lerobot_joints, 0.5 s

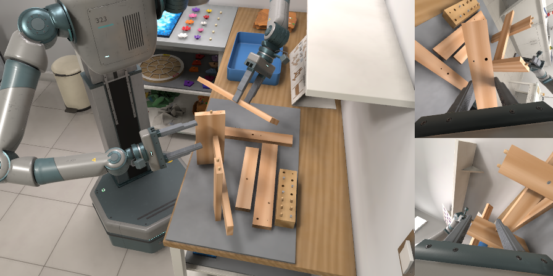R joints 40 41 -72 115 -18 12 -40, 503 56 1024, 19 98 7, 33 0 -94, 72. L joints 63 88 -80 129 -69 45 34, 421 300 999, 16 -66 -73, 8 -73 68, 60. Torso joints 771. Base. Camera 1206 -343 1818, -60 38 -71, 54 84 -1
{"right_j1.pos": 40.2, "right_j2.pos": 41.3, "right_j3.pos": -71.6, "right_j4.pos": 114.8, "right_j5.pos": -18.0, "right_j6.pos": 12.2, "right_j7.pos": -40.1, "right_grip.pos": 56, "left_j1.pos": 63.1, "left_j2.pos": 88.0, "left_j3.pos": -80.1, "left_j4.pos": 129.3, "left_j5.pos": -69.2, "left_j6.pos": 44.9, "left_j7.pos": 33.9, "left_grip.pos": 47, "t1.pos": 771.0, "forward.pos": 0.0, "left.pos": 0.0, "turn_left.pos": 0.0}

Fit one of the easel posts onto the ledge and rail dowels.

{"right_j1.pos": 56.3, "right_j2.pos": 43.4, "right_j3.pos": -77.7, "right_j4.pos": 118.9, "right_j5.pos": -23.4, "right_j6.pos": 22.3, "right_j7.pos": -38.0, "right_grip.pos": 56, "left_j1.pos": 57.4, "left_j2.pos": 85.6, "left_j3.pos": -75.2, "left_j4.pos": 131.4, "left_j5.pos": -27.4, "left_j6.pos": 28.6, "left_j7.pos": -19.2, "left_grip.pos": 39, "t1.pos": 771.0, "forward.pos": -0.1, "left.pos": 0.0, "turn_left.pos": 0.0}
